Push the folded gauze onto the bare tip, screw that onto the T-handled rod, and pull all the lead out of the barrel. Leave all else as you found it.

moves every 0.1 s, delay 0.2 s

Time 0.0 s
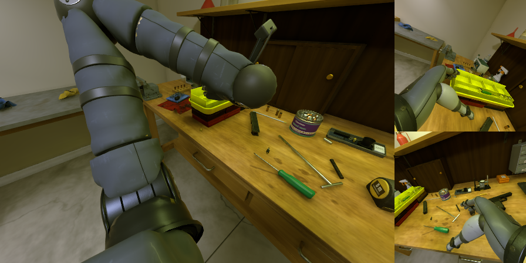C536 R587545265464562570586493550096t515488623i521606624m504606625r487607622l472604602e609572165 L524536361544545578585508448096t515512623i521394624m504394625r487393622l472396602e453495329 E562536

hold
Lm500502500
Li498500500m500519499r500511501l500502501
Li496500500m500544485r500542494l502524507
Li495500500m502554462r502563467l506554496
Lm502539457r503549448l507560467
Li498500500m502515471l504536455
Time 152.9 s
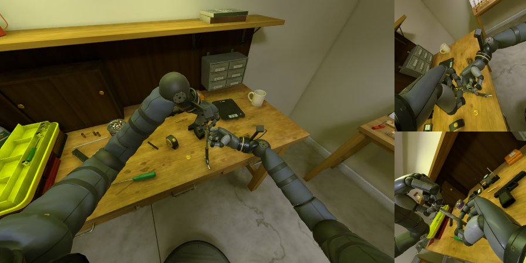C546 R508606340406500466466500594000t518536607i519555608m507545563r490543556l478541551e593619261 L509590339500600500424500435000t515464606i522444608m506456574r490458566l479460559e431593307 E503546

Lt497499500i502501500
Lt497501500i504499500
Lt496502500i504496500
Lt498502499
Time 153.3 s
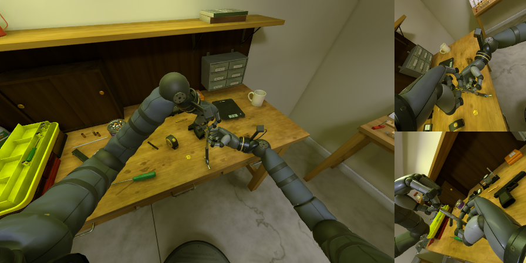C546 R508606340406500466466500594000t518536607i519555608m507545563r490543556l478541551e593619261 L509590339500600500424500435000t511463606i525446608m506456574r490458566l479460559e431593307 E503546

Lt503502499i498496500
Lt507503500i493496500
Lt510503500i491497500
Lt507501500i493499500
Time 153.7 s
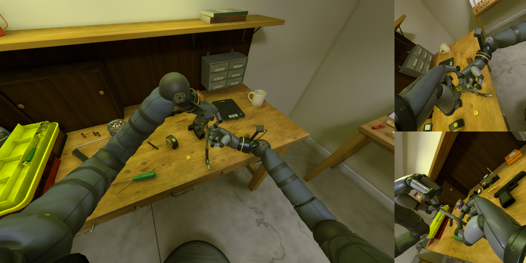C546 R508606339406500466466500594000t518536607i519555608m507545563r490543556l478541551e593619261 L509590339500600499424500435002t509465605i528442608m506456574r490458566l479460559e431593307 E503546

Lt504498499i497503499
Lt501495499i500507498
Lt500493499i501509498
Lt499494499
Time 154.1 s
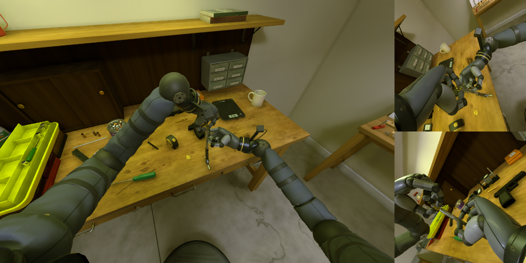C546 R508606339406500466466500594000t518536607i519555608m507545563r490543556l478541551e593619261 L509590339500600499424500435004t519467605i518440607m506456574r490458566l479460559e431593307 E503546

Lt498495498
Lt498494498i502507497
Lt498494497
Lt498494498i503507497
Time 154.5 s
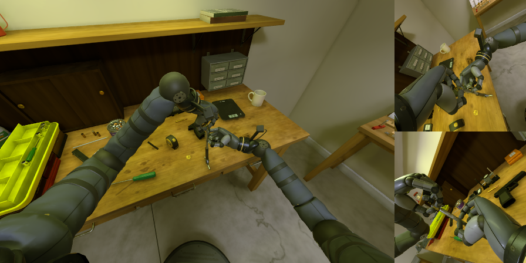C546 R508606339406500466466500594000t518536607i519555608m507545563r490543556l478541551e593619261 L509590339500600500424500435000t518465606i518443608m506456574r490458566l479460559e431593307 E503546

Lt498493497
Lt498492498i502508497
Lt499492497
hold
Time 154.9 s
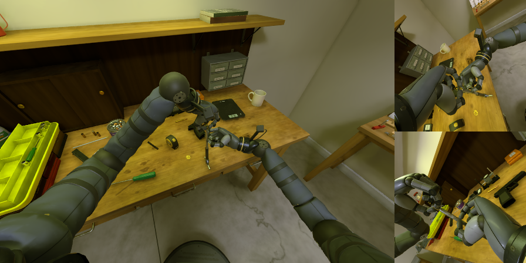C546 R508606340406500466466500594000t518536607i519555608m507545563r490543556l478541551e593619261 L509590339500600500424500435000t514464606i523444608m506456574r490458566l479460559e431593307 E503546

Lt498500500i502500500
Lt496502500i503497500
Li503496500
Lt500503500i500495500
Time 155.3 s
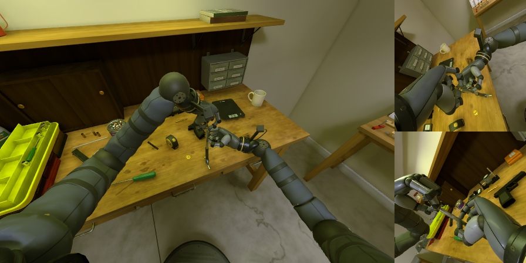C546 R508606340406500466466500594000t518536607i519555608m507545563r490543556l478541551e593619261 L509590339500600500424500435000t510463606i526446608m506456574r490458566l479460559e431593307 E503546

Lt506503500i496495500
Lt510503500i492496500
Lt509502500i492498500
L500500500t505499499i495502499
